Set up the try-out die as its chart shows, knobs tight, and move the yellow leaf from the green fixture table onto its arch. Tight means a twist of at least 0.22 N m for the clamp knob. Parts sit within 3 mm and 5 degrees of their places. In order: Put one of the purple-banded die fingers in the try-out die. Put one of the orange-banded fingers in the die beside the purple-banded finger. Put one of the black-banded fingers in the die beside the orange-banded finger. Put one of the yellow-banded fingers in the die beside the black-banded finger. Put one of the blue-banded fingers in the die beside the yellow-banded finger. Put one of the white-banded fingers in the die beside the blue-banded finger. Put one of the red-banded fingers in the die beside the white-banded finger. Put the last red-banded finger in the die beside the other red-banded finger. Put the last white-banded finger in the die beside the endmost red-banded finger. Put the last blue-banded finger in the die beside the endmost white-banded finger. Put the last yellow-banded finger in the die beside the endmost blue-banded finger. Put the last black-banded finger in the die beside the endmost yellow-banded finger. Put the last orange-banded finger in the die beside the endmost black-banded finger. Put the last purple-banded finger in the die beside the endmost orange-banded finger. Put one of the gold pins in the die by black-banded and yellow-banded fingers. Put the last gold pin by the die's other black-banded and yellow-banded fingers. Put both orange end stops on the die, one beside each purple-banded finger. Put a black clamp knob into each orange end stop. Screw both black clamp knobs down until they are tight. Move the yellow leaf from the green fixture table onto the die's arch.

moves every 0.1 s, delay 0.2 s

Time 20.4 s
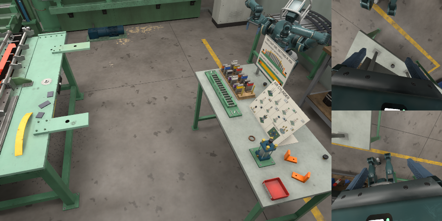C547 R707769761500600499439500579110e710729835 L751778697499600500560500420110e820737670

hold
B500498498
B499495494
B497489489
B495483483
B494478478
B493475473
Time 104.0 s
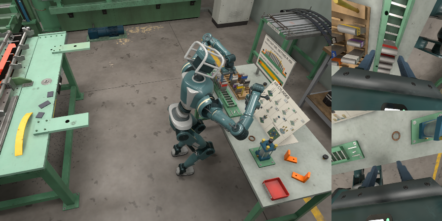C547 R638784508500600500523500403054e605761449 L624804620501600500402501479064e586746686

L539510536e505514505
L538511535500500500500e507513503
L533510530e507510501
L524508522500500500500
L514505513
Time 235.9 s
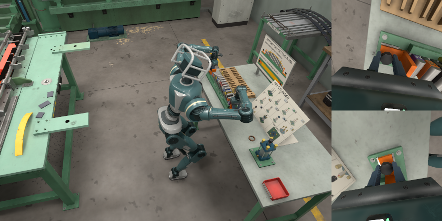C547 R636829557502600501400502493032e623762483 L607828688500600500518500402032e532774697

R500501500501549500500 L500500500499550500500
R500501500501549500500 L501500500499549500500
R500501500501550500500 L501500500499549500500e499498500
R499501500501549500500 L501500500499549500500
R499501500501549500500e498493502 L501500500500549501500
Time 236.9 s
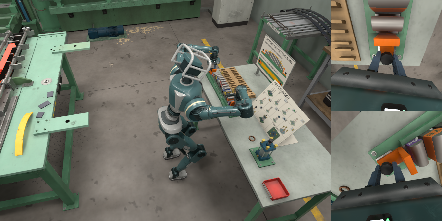C547 R636829557501600499520500598032e621754486 L607829688501600500400501508032e532775697

R499501501502549500500e496491502 L501500501500549501500
R500501501502546499500 L502500501501545500500
R500501501502529499500 L502500500501529500500
hold
R500501501501501499500
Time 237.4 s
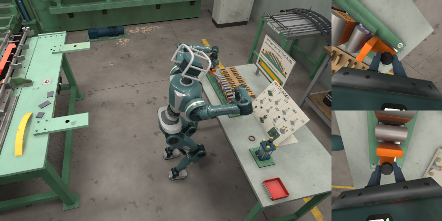C547 R636829557500600499588500548032e620750488 L607829688501600499442501581032e532774697

hold
R500500500500500500500 L500500500500500500500
hold
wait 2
R500500500500500500510 L501500500500500500510
hold
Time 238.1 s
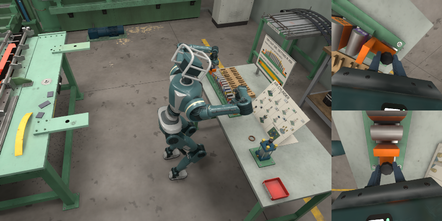C547 R636829557500600500590500545032e619749488 L607829688501600499445501584032e532775697

hold
hold
R500500500500498500500 L499501500500498500500
R500500500501481499500 L500500500501481500500
R500501501501460499500 L501500500501460500500
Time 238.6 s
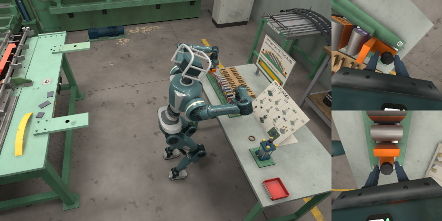C547 R636829557500600500589500545042e619749488 L607829688501600499445501584042e532775697

R500501501500448500500 L501500500500448500500
R500501500499446500500 L500500501500446500500
R500500500499446500500e502507497 L500500500500446500500e501497500
R500500500500445500500 L500500500500446500500
R500500500500445500500 L500499500501445500500
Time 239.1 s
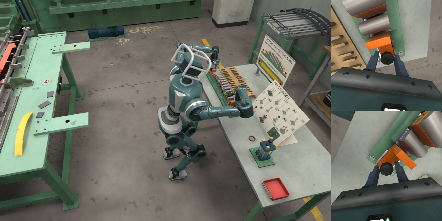C547 R636829557501600500530499595042e621754486 L607829688501600500402500519042e532775697

R500500500500445500500 L500500500501445500500
R500500500500446500500e502506498 L500500500500446500500e500498499
R500500500499445500500 L500500500500445500500
R500500500499446500500 L500500500501445499500
R500501500500446500500 L500501500501445499500
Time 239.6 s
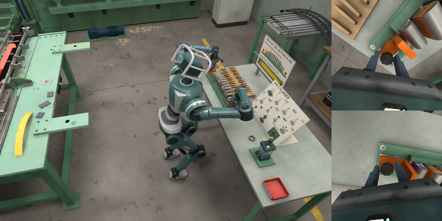C547 R636829557501600501434500575042e622758484 L607828688500600500433500426042e532774697

R500500500500445500500e501505498 L500500500500445500500e500497499
R500500500499445500500 L500500500500446500500
R500500500499445500500 L500500500500446500500
R500500500500446500500 L500500500500446500500
R500500500500446500500e501505499 L500500500500445500500
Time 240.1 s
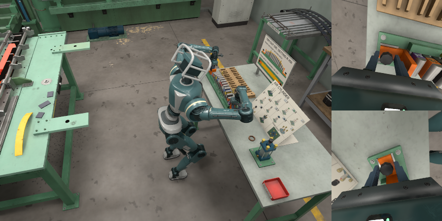C547 R636829557501600500402501482042e623762483 L607829688500600501529500404042e532773697

R500500500499446500500 L500500500501445500500
R500500500499445500500 L500500500501445500500e499498500
R500500500500445500500 L500500500500445500500
R500500500500445500500 L500500499500446500500
R500500500499447500500e501503501 L500500500500447500500e500498499
